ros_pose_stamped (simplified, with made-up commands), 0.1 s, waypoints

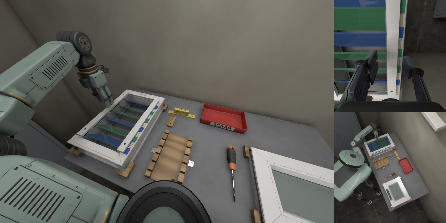R 684 272 148, 0 0 -100, 41 91 0, 52. Base. Head -4 44. Camera 238 -5 488, 72 -5 -70, -7 -100 0
pose: {position: {x: 0.6843, y: 0.2719, z: 0.1475}, orientation: {x: -0.210, y: -0.978, z: 0.001, w: 0.001}}
gripper: {position: 0.0515}
base: {forward: 0.0000, left: 0.0000, turn_left: 0.000}
head: {pan: -0.067, tilt: 0.769}

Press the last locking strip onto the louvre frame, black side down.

pose: {position: {x: 0.6672, y: 0.2255, z: 0.1931}, orientation: {x: -0.211, y: -0.977, z: 0.002, w: -0.004}}
gripper: {position: 0.0904}
base: {forward: 0.0006, left: 0.0003, turn_left: 0.000}
head: {pan: -0.060, tilt: 0.762}
